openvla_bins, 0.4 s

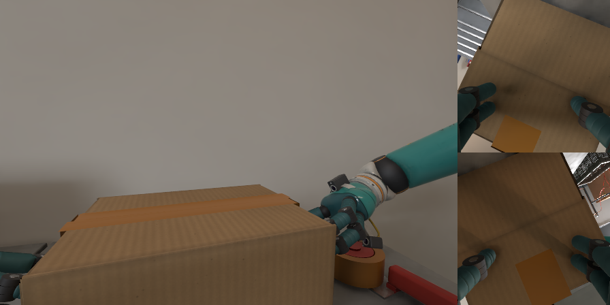R 105 126 329, -84 36 -40, 31 -28 -91, 84, tips 0 -52 145, 12 50 146, -12 50 146. L -185 141 237, 94 30 15, -23 27 93, 83, tips 0 50 145, 12 -49 147, -12 -51 146. Base. Camera 289, 0 -100 -9

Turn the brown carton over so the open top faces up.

128 123 127 131 128 130 170 128 128 128 128 128 128 128 128 128 128 123 127 131 127 128 171 128 128 128 128 128 128 128 129 128 128 128 128
